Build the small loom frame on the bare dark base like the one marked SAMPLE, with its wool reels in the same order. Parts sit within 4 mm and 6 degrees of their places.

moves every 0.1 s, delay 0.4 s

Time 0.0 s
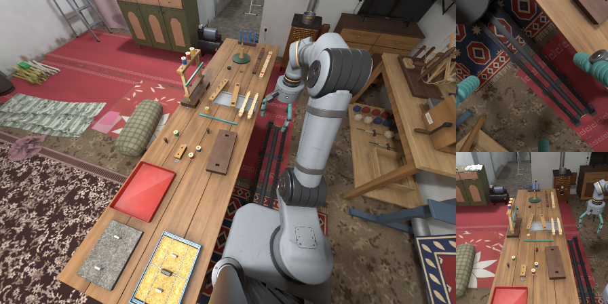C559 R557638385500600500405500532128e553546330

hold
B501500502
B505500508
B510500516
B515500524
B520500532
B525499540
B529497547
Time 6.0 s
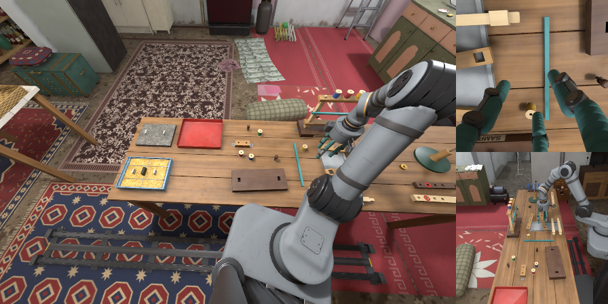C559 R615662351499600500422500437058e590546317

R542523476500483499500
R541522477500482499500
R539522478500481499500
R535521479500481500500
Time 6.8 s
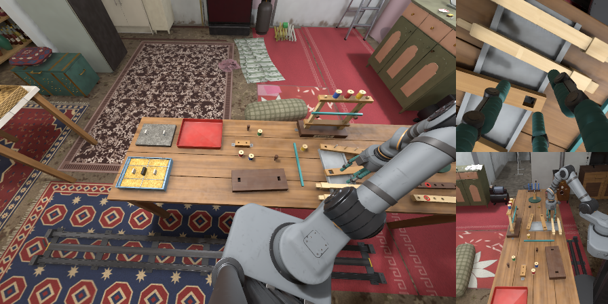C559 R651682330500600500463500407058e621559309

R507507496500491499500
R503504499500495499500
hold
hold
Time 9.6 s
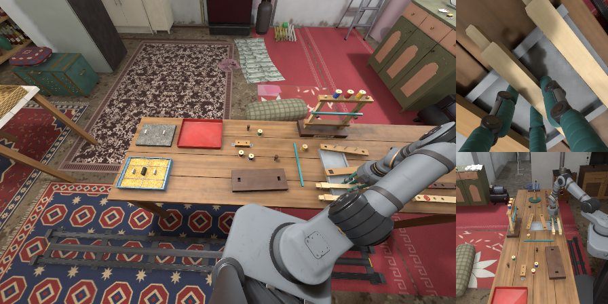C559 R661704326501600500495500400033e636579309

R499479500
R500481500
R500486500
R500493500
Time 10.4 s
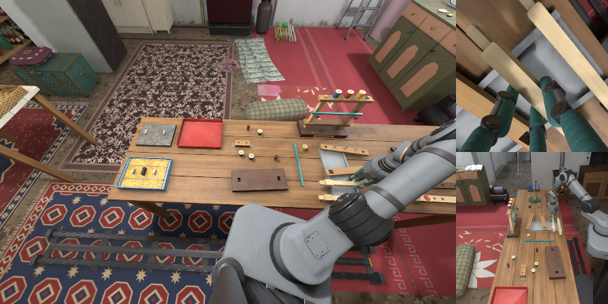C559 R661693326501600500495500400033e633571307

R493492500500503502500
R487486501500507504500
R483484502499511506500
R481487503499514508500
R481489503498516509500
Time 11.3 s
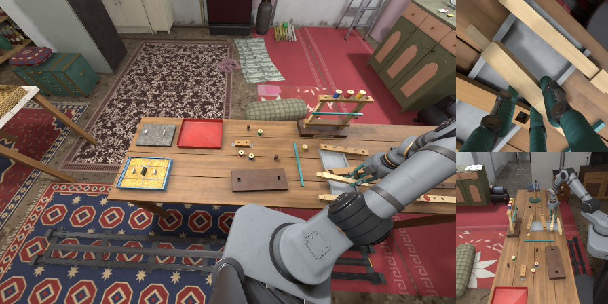C559 R653686327491600499477497403033e630566306

R474487505495517509500
R472487505495516509500
R471488505495516509500
R470488505494516509500
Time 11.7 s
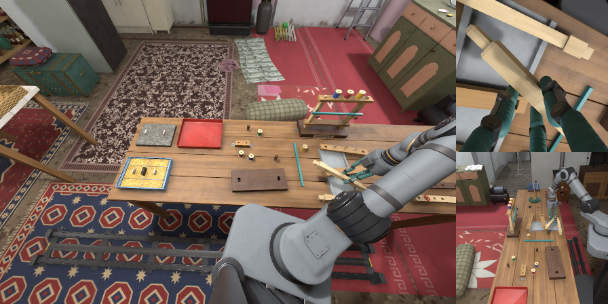C559 R644681328478598499454489412033e628565307

R469487505493516509500
R467487506493515509500
R467487506493515510500
R466486506492515510500
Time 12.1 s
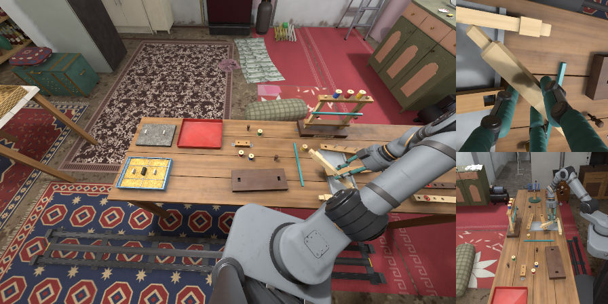C559 R632676331466594499436476428033e625562308

R465487505492515509500
R464487505491514509500
R464487506491514509500
R464487506490514509500
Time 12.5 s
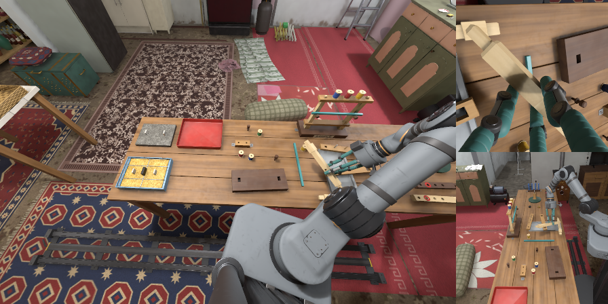C559 R618670333453588498425459448033e622560310

R463488505489514509500
R463488506489513509500
R463488506489513509500
R463488505489512509500
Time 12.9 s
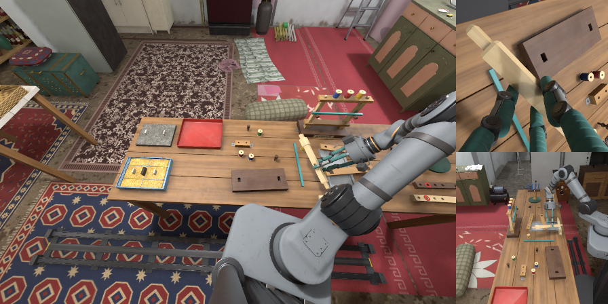C559 R602664336442582498422444471033e618558312

R466489504489511509500
R479494502493507506500
R493498501
hold
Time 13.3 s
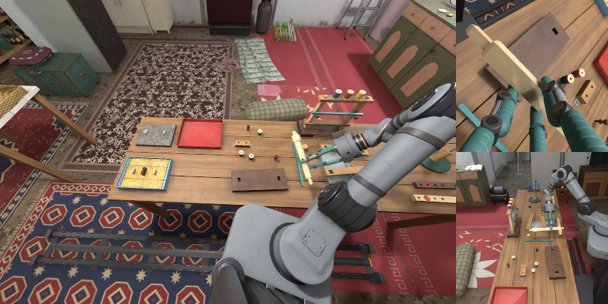C559 R586659338432573498427432497033e613557316

hold
R485496501495505503500
R469492503489509507500
R462491504487510508500
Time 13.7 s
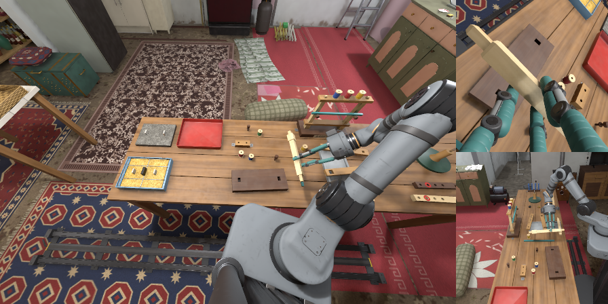C559 R578657339427568498432427509033e610557318

R463491504486510508500
R465491503486511509500
R467492502486510509500
R468493501486509509500
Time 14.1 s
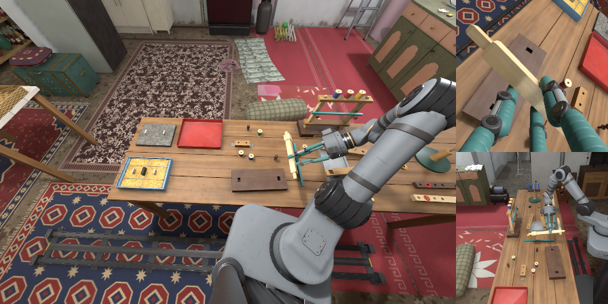C559 R570655340422563497438425523033e609557320

R467493501485509508500
R468494501485508508500
R469495500485508509500
R470497499485507509500
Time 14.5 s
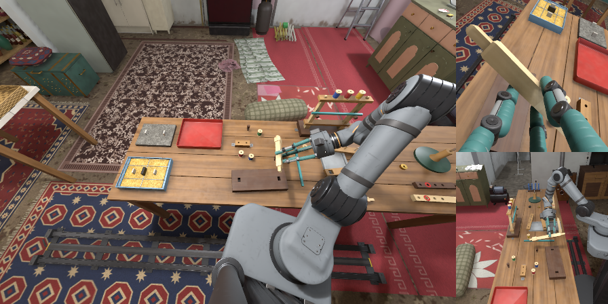C559 R555651342415552497453426547033e604558325

R472498499484507508500
R473498498484506508500
R475499496484505508500
R477501495484505508500
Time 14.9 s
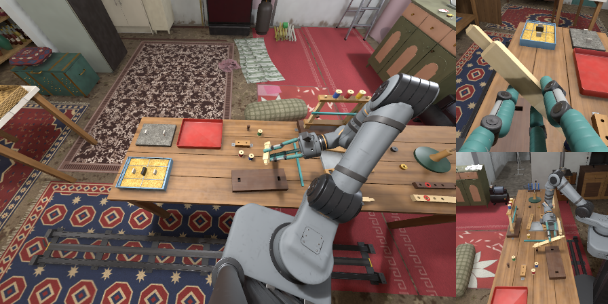C559 R541649342408540498469434569033e601561331

R478502496484505508500
R479503494483504508500
R482504493483503508500
R484505492483502508500
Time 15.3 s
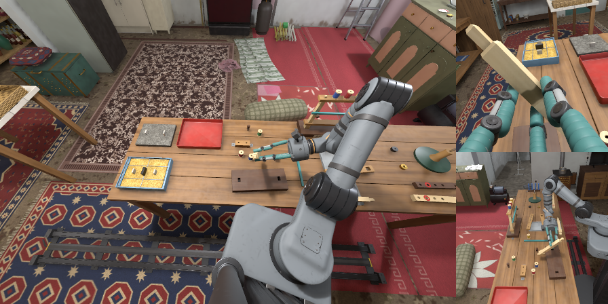C559 R529648341404528497483450585033e598568338

R485507492483502508500
R487509489484502507500
R489510488485501507500
R492510489489500505500
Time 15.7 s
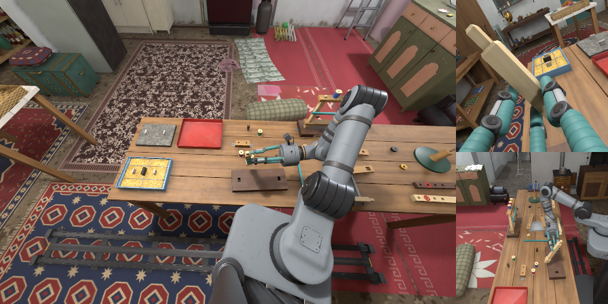C559 R521650338401514497493472596033e597579346

R495508491492500503500
R497505495
R499501498499500500500
R500500500
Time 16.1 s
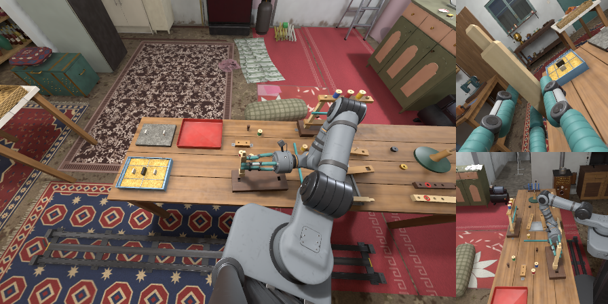C559 R515654334400502497497495600033e597594351

hold
hold
R501504501
R501509503500500501500
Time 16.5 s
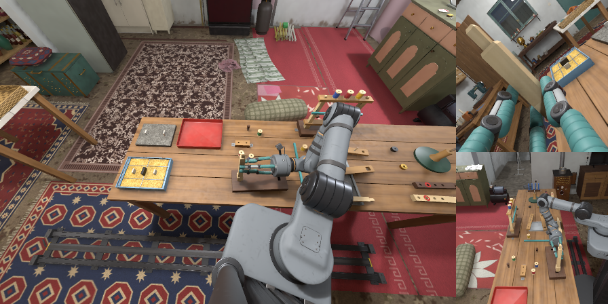C559 R514656332400500498498500600033e597600352

R500511503
R500512501
R500514500
R500515500
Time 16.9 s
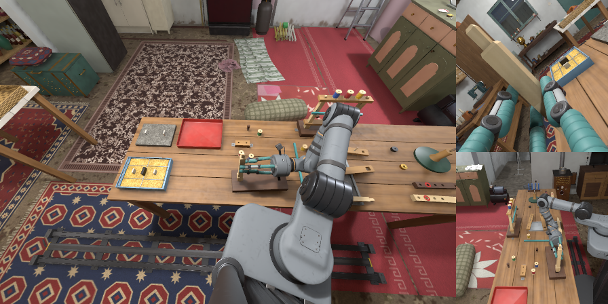C559 R514657332400500497497500600033e597601352

R500509500
R500503500
hold
hold
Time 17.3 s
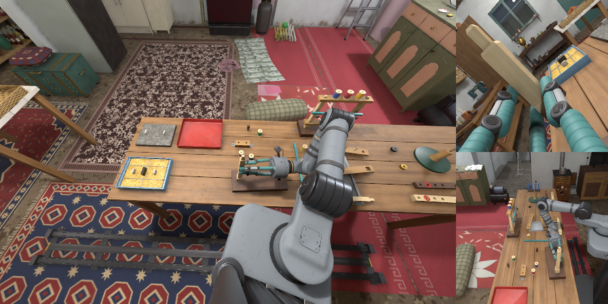C559 R514663333400499497497500600033e596607353

R500500500500500500522
hold
hold
hold
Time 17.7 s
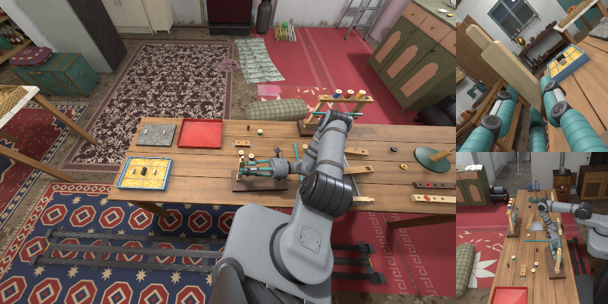C559 R514664333400499497497500600033e596609353

hold
hold
R507500500
R518500501
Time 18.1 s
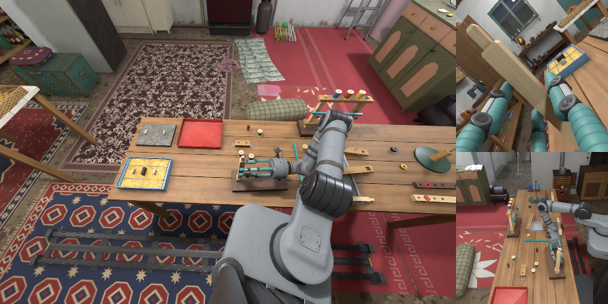C559 R514664333400499497497500600052e596609353

R529501501500500498504
R537501500500500496500
R543502499500500491500
R546503497500500486500
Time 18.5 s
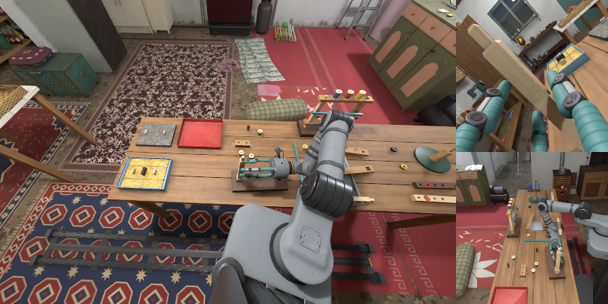C559 R516664333400499497497500600055e598609352

R549504495500500483500
R551505493500500482500
R553505492499500482500
R553505491499500483500
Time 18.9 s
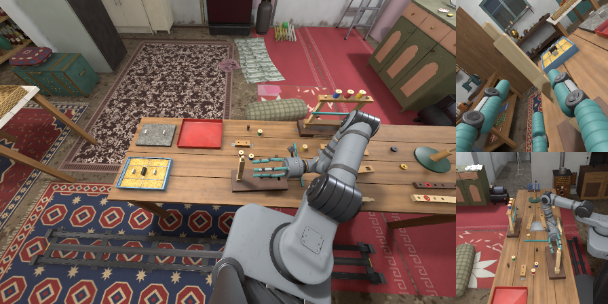C559 R533665332400509498498500600059e610602344

R553506490500500485500
R553506490500499486500
R553506490500499486500
R553506490500500486500
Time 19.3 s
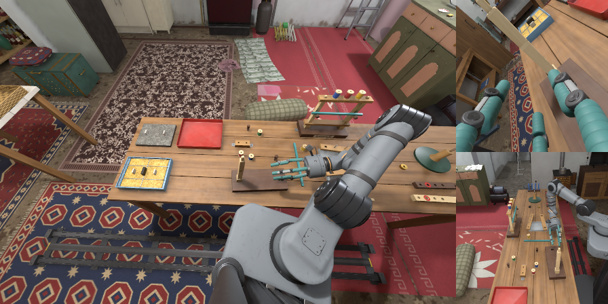C559 R555667329406535498499502600059e621584331

R553507489500500486500
R553507489499500486500
R553507489499500486500
R553508489500500486500
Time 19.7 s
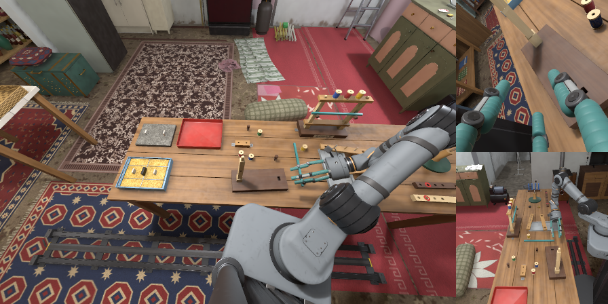C559 R579669325416554498499502600059e627573318

R553509488500500486500
R554509488500500485500
R553509489500500484500
R552510489500500484500
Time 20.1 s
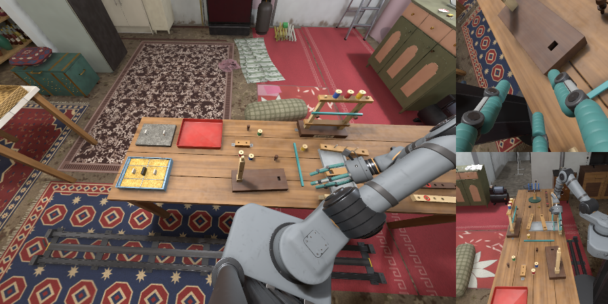C559 R602672320429571499501503600059e631568308

R553512488500500483500
R553513488500500482500
R550514489500500481500
R546514490500501480500
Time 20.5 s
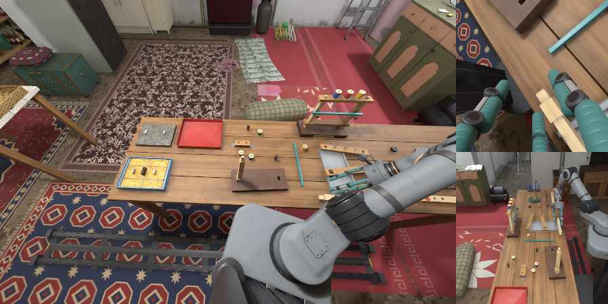C559 R625676314446584499502502600059e633566301

R538515492500501481500
R529516494500501481500
R520515496500500483500
R512513499500500487500
